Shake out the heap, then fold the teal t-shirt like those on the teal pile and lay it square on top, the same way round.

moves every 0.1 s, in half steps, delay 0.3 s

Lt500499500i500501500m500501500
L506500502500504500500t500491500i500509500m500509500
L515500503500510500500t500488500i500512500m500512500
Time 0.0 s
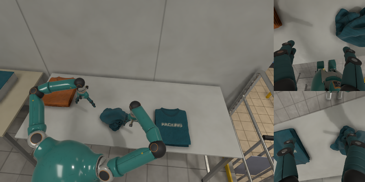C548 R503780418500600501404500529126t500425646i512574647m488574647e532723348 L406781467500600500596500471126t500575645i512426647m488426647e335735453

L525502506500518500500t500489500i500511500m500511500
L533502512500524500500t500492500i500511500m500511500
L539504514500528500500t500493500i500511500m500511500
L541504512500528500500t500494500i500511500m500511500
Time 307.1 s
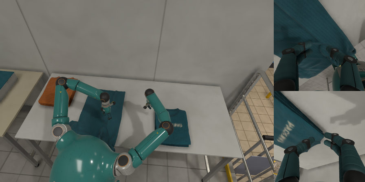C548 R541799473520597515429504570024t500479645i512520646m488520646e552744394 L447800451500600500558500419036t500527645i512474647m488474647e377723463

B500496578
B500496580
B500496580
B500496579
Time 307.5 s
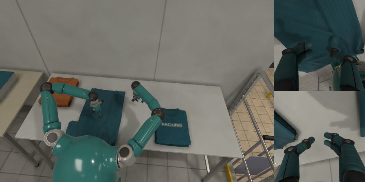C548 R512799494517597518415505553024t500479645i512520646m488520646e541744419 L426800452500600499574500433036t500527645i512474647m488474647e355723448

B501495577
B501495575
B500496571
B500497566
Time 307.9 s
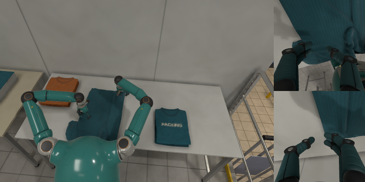C548 R471799511511597522404505528024t500479645i512520646m488520646e516744449 L400800447500600500590500456036t500527645i512474647m488474647e330723421

B500497561
B500497554
B500498547
B500498538
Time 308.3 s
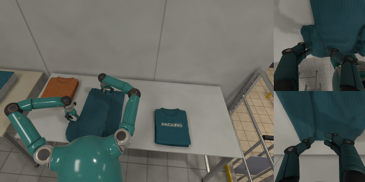C548 R437798515506597524400505507024t500479645i512520646m488520646e495744464 L381800438500600500597500476036t500527645i512474647m488474647e319723398

B500498530
B500499522
B500500512
hold
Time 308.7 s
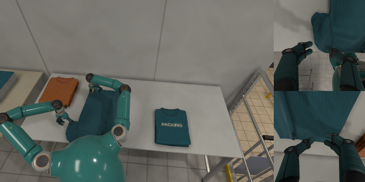C548 R415799515503597525400505494024t500479645i512520646m488520646e481744471 L370800430500600500599500490036t500527645i512474647m488474647e314723384

hold
hold
hold
hold
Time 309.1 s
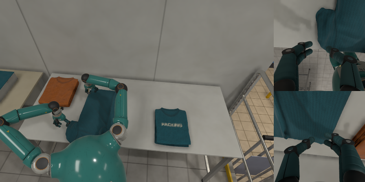C548 R410799514502597525401505490024t500479645i512520646m488520646e478743472 L368800428500600500600500493036t500527645i512474647m488474647e313723382

R494502515502502501500t500497500i500503500m500504500 L500504497500502500500t500503500i500498500m500498500
R487504535504506501500t500491500i500509500m500509500 L501508496500504500500t500504500i500496500m500496500
R481508550506508502500i500508500 L500514493500506500500
R478514558507508500500 L501520491500508500500
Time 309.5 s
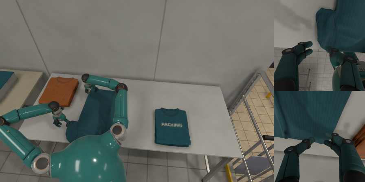C548 R411799514502597525401504491024t500479645i512520646m488520646e479744472 L368800428500600499600500493036t500527645i512474647m488474647e314723382

R478520561509508501500 L501524491500510500500
R479524556510510503500 L501526491500510500500
R481528553509510504500 L502530494501510498500
R482532549508510503500 L504532495501508498500
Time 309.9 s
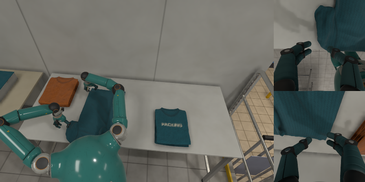C548 R406801526503596529400504497041t500470645i512528646m488528646e468748472 L368803427500600499599500487043t500531645i512470647m488470647e313725382

R484538545508508506500 L502536497500508500500
R486544539507506507500 L502540497500508500500
R492544531505506506500 L502536497500506500500e502512511
R492534521506504505500 L501528498500504500500e503506510
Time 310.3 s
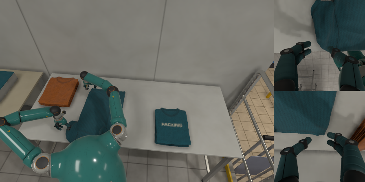C548 R402808537503594534400501505042t500470645i512529646m488529646e459754471 L368810425500600500598500481044t500531645i512470647m488470647e312728384

R496520512 L500514500
L500504500
hold
hold
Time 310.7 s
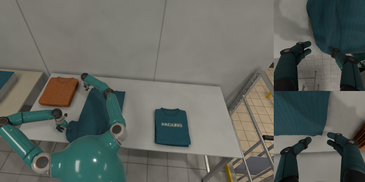C548 R401816544500593537400497509042t500470645i512529646m488529646e455759471 L369817425500600500597500476044t500531645i512470647m488470647e312730386

R502504501 L500506500
R502510501 L500512500
R503516502 L500518500
R504518505 L500520500
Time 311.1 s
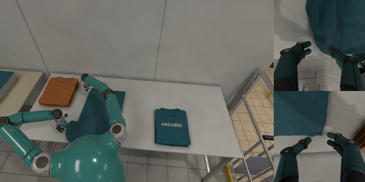C548 R401817544500593538400497508042t500470645i512529646m488529646e455759471 L369817425500600500597500476044t500531645i512470647m488470647e312731387

R504520505 L500522500
R502518504 L500522500
R505516504 L500520500
R503514502 L500514500
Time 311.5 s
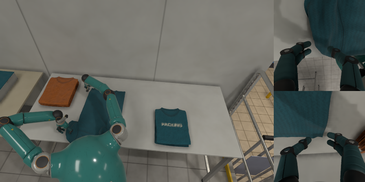C548 R401820545500593538400497508042t500470645i512529646m488529646e455761471 L369821425500600500597500476044t500531645i512470647m488470647e312733388

L502506501
hold
L500500500
hold
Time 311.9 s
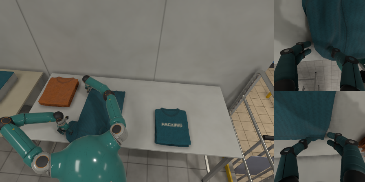C548 R402824545500593538400497509042t500470645i512529646m488529646e454763471 L369825425500600500597500476044t500531645i512470647m488470647e312735389

hold
R502504501
R502506501
R500510500
R497510500
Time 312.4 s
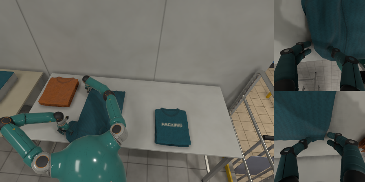C548 R402824545500593538400497509042t500470645i512529646m488529646e455763471 L369825425500600500597500476044t500531645i512470647m488470647e312735389

R499512502
R500512500
R500512500
R500500500
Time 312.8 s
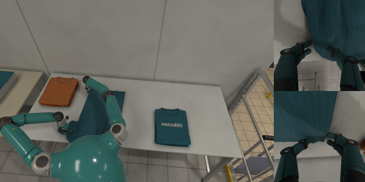C548 R402826546500593538400497509042t500470645i512529646m488529646e454764470 L369825425500600500597500476044t500531645i512470647m488470647e312735389

Ri500501501
Ri500501501
hold
hold
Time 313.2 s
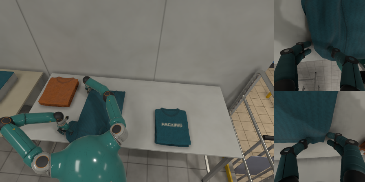C548 R402826546500593538400497509042t500470645i512529646m488529646e454765470 L369825425500600500597500476044t500531645i512470647m488470647e312735389

hold
R503500500t500505500i500495500m500496500 Lt500495500i500506500m500506500
L503500500
R506502499i500495500m500496500
Rt500504500i500495500m500496500 L504500501t500495500i500506500m500506500
R504502501t500504500i500495500m500496500 L506500499t500495500i500506500m500506500
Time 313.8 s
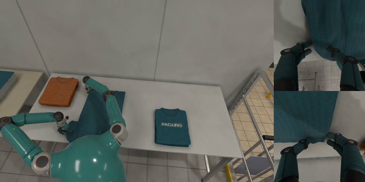C548 R402826545500593538400497509036t500473645i512526647m488526646e454764471 L369825425500600500597500476037t500528645i512474647m488474647e313735389

R504502501t500504500i500495500m500496500 L506500499i500506500m500506500
R506502499t500504500i500495500m500496500 Lt500495500i500506500m500506500
R506502499t500504500i500495500m500496500 L504500501t500495500i500506500m500506500
R506502499t500504500i500495500m500496500 L504500501i500506500m500506500
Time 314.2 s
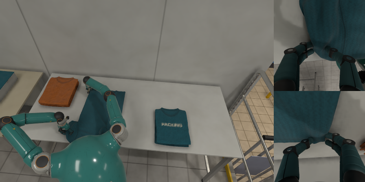C548 R403826545500593538400497508027t500478645i512522647m488522646e456764471 L370825425500600500597500476025t500522645i512480647m488480647e313735390

R504502501t500504500i500495500m500496500 L504500501t500495500i500506500m500506500
R504502501t500504500i500495500m500496500 L506500499t500495500i500506500m500506500
R504502501t500504500i500495500m500496500 Lt500495500i500506499m500506499
R504504501t500504500i500495500m500496500 L503500500t500495500i500506499m500506499
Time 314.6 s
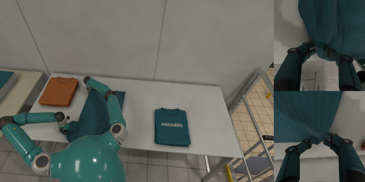C548 R404826545500593538400497509019t500482645i512517647m488518646e457764471 L371825425500600500597500476015t500518645i512486647m488486647e313735391

R504504501t500504500i500495500m500496500 L503500500t500495500i500506500m500506500
Rt500504500i500495500m500496500 Lt500495500i500505500
Rt500504500i500494500m500496500 Lt500495500i500505500m500505500
Rt500505500m500496500 Lt500494499i500507499m500506499
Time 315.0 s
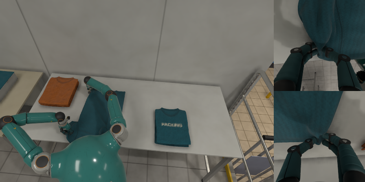C548 R404826545500592538400497509010t500486645i512513647m488514646e458764472 L372825425500600500597500476003t500512646i512492647m488492646e314735391

Rt500505500i500494499m500496500 Lt500493497i500506498m500506498
Rt500505500i500494499m500495500 Lt500481490i500516492m500515492
Rt500506500m500495500 Lt500470482i500523486m500523487
Rt500506500i500494500m500494500 Lt500468480i500526485m500525485
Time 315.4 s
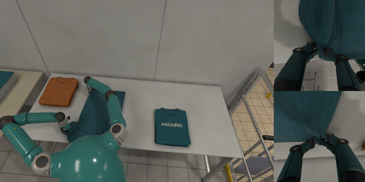C548 R405826545500593538400497509002t500491646i512509647m488509647e458764472 L372825425500600500597500476000t500511647i512494648m488495648e314735391

Rt500502499m500493500
Ri500493499m500492499 Lm500524486
Rt500510495i500494497m500493496
Rt500523489i500486493m500486492
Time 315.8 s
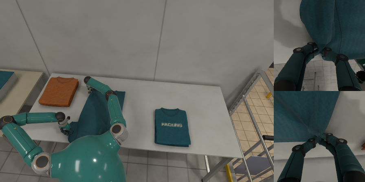C548 R404826545500593538400497509000t500491648i512507648m488507648e458764472 L372825425500600500597500476000t500509646i512496647m488496647e314735391

Rt500533481i500479488m500479487
Rt500534478i500475486m500475486
hold
R502504501
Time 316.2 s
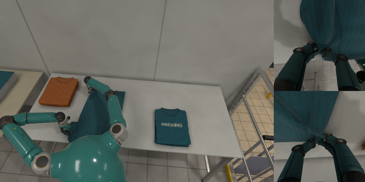C548 R405826545500593538400497509000t500492647i512507647m488505647e458764472 L372825425500600500597500476000t500509646i512496647m488496647e314735391

Rm500476486
L502498501
R503498500499500502500 L504486501
R506490499499500504500 L507470500500498503500
R507480500501500508500t500531481i500477488m500478488 L511454498500496503500
R510472500502500511500t500525486i500481491m500482491 L518446499499494504500
R513472499500500510500t500519490i500486494m500487494 L524444498501494506500
R516474499500500510500t500518491i500487494m500488494 L530448497502494504500e528458503
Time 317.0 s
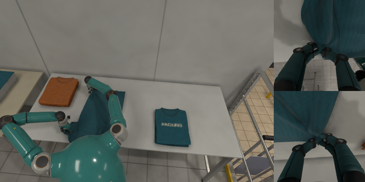C548 R405825545498593538401495509000t500493646i512506647m488504647e462763473 L373821425499600500597501477000t500509646i512496647m488496647e315731390

R517476497500500510500 L535450496500494503500e532460506
R520480497500500510500t500518491 L541454495499494504500
R518484499500500510500 L546458494499494504500
R521482498500500510500 L549462494500494503500
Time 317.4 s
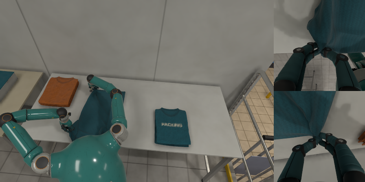C548 R408819545492592539401488509000t500493647i512507647m488505647e469760474 L378810424496600501598504481000t500509646i512496647m488496647e319725391

R524484498500500510500 L552466493500494503500
R524486498501500508500 L555470493499494504500
R524492498500500510500 L559480494499496504500
R527496497500500510500 L561488495500494503500
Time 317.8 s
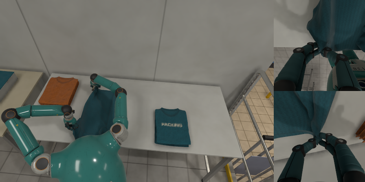C548 R413814544484591539403479509000t500493647i512507647m488505647e481758474 L389799423493600501599507487000t500509646i512496647m488496647e330717395

R527498497500500510500 L561492495500494503500e562478520
R524498498500500510500 L560494492500494503500e566480518
R524500498500500510500 L561502490502494504500
R524506498500500510500 L560510492502494504500e560508529
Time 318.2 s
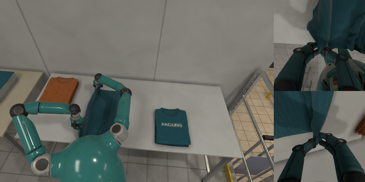C548 R417812544479589540404473509000t500493647i512507647m488505647e488758474 L400795422490600501599510490000t500509646i512496647m488496647e339714399

R524510498501500513500 L559518494502494504500e556524536
R521512498501500513500 L556528494500494503500
R518516499500498510500 L551534495502492501500
R517518497500498510500 L545538493502492504500
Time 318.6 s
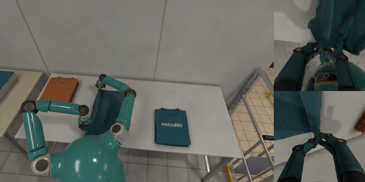C548 R423813543471587541407465508000t500493647i512507647m488505647e499759472 L415796420487599501599514496000t500509646i512496647m488496647e357713406

R512516497500500510500 L534536495
R508514499501500508500 L524530498502498501500
L511516498
L503504500500498500500
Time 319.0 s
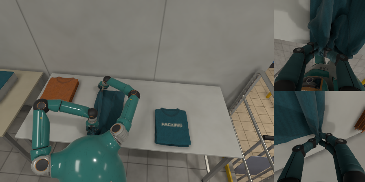C548 R427816543464584541410457508000t500493647i512507647m488505647e505761470 L426804419483599501599517501000t500509646i512496647m488496647e369717411

L500500500
hold
hold
hold
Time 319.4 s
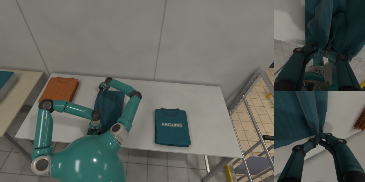C548 R428817543461582541411455507000t500493647i512507647m488505647e506761469 L428807418483599502599517502000t500509646i512496647m488496647e371718411

hold
R496496499500500497500 L486490502501502498500
R490492500499502494500 L472478504501506496500
R484490501499502492500e479486505 L456472505497508493500
R483490500500500490500 L444472509497510490500
R482490501500500490500 L439478510497510490500
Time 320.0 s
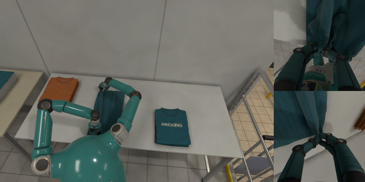C548 R427816543463583541410456508000t500493647i512507647m488505647e504761470 L425804419485599502599515500000t500509646i512496647m488496647e367717410

R480492503500500490500 L439488510497510490500
R480494503500500490500 L434498509497512490500
R479496502500500490500 L431504509499512492500e418514470
R479498502498500489500 L434506509499512492500e426516469
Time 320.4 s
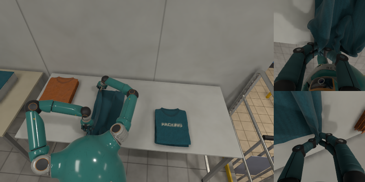C548 R423815543469586541408462508000t500493647i512507647m488505647e500759471 L414800420491600501599509494000t500509646i512496647m488496647e353717408

R482498501500500490500 L441510509499510492500e431520469
R486502502 L456518505501506496500
R490508503 L473524503
R496504502 L489516502
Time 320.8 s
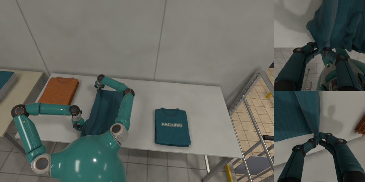C548 R419814544476588540405470508000t500493647i512507647m488505647e491758473 L398801423499600500599501484000t500509646i512496647m488496647e331722400

hold
hold
hold
R504498498500500503500 L513494499499498502500
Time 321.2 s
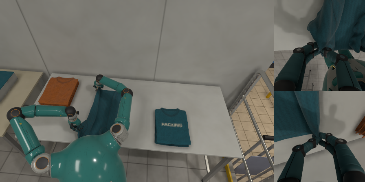C548 R417815544476588540405471508000t500493647i512507647m488505647e489759473 L395805423500600501599501483000t500509646i512496647m488496647e328724399

R510498497500500507500 L528490496499494504500
R516498499500500510500 L544488495501492506500
R518500499501500513500 L552492493501490506500
R520504497501500516500 L556500491501488508500
R521508498501500516500 L556508491502488511500
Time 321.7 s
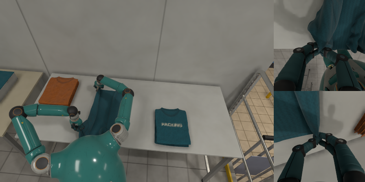C548 R419814543473587541406467508000t500493647i512507647m488505647e493759473 L400803422497600501599503487000t500509646i512496647m488496647e334722402

R521512498499500514500 L555516493502488511500e580488526
R520516497501500513500 L551524490502488511500e580492523
R517518497501500513500 L546530491501490508500
R516516499501500513500 L542534493502492504500
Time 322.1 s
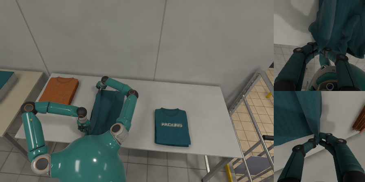C548 R423816543463583541410456508000t500493647i512507647m488505647e501761471 L412804421489599501599511496000t500509646i512496647m488496647e351719408

R511516498502500511500 L534532495502494504500
R507512500 L524526495502496504500
R503506500500500503500 L511514498502498501500
L503504500
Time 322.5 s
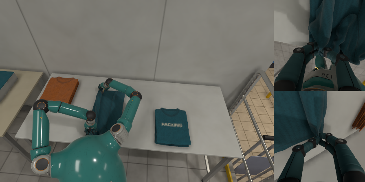C548 R426819543456579542415448508000t500493647i512507647m488505647e507763469 L421811419484599501599516503000t500509646i512496647m488496647e365721413

hold
hold
hold
hold
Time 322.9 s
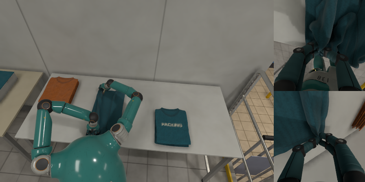C548 R427820543455579542415447508000t500493647i512507647m488505647e508763469 L423813419483599502599517504000t500509646i512496647m488496647e367722413

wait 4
R502502501 L502504501
R503504500 L503510500
R504508501 L507518497
R504508501500498500500 L508520499
R506508499 L508522499
